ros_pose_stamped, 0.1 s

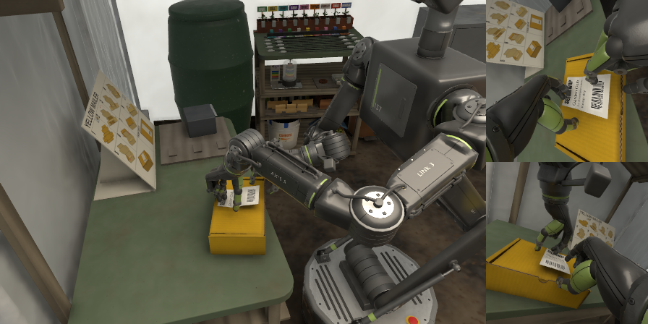R 453 21 886, 59 6 -81, 77 -36 53, 23, tips 15 20 124, 15 73 126, 6 44 74, -10 40 66, -22 39 59. L 550 45 872, 7 19 -98, -40 90 15, 50, tips 15 -15 124, 24 -80 126, 6 -79 125, -10 -40 67, -22 -39 59. Base. Camera 639 728 1504, -15 -79 -59, -98 22 -3
right_pose: {position: {x: 0.4527, y: 0.0206, z: 0.8856}, orientation: {x: 0.778, y: 0.546, z: 0.271, w: 0.150}}
right_gripper: {position: 0.0234}
right_thumb: {thumb_x: 0.0152, thumb_y: 0.0201, thumb_z: 0.1244}
right_index: {index_x: 0.0154, index_y: 0.0734, index_z: 0.1258}
right_middle: {middle_x: 0.0064, middle_y: 0.0436, middle_z: 0.0739}
right_ring: {ring_x: -0.0098, ring_y: 0.0399, ring_z: 0.0660}
right_little: {little_x: -0.0216, little_y: 0.0393, little_z: 0.0594}
left_pose: {position: {x: 0.5500, y: 0.0454, z: 0.8716}, orientation: {x: -0.201, y: 0.974, z: 0.087, w: 0.054}}
left_gripper: {position: 0.0497}
left_thumb: {thumb_x: 0.0149, thumb_y: -0.0146, thumb_z: 0.1241}
left_index: {index_x: 0.0236, index_y: -0.0798, index_z: 0.1257}
left_middle: {middle_x: 0.0062, middle_y: -0.0788, middle_z: 0.1249}
left_ring: {ring_x: -0.0100, ring_y: -0.0402, ring_z: 0.0665}
left_little: {little_x: -0.0217, little_y: -0.0395, little_z: 0.0591}
base: {forward: 0.0000, left: 0.0000, turn_left: 0.000}

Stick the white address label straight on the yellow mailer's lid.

right_pose: {position: {x: 0.4461, y: 0.0076, z: 0.8876}, orientation: {x: 0.742, y: 0.603, z: 0.271, w: 0.115}}
right_gripper: {position: 0.0243}
right_thumb: {thumb_x: 0.0154, thumb_y: 0.0192, thumb_z: 0.1244}
right_index: {index_x: 0.0153, index_y: 0.0740, index_z: 0.1257}
right_little: {little_x: -0.0214, little_y: 0.0394, little_z: 0.0594}
left_pose: {position: {x: 0.5499, y: 0.0460, z: 0.8622}, orientation: {x: -0.201, y: 0.973, z: 0.098, w: 0.052}}
left_gripper: {position: 0.0573}
left_thumb: {thumb_x: 0.0148, thumb_y: -0.0149, thumb_z: 0.1244}
left_index: {index_x: 0.0256, index_y: -0.0947, index_z: 0.1249}
left_middle: {middle_x: 0.0062, middle_y: -0.0789, middle_z: 0.1249}
left_ring: {ring_x: -0.0099, ring_y: -0.0401, ring_z: 0.0659}
left_little: {little_x: -0.0215, little_y: -0.0395, little_z: 0.0591}
base: {forward: 0.0000, left: -0.0001, turn_left: 0.000}
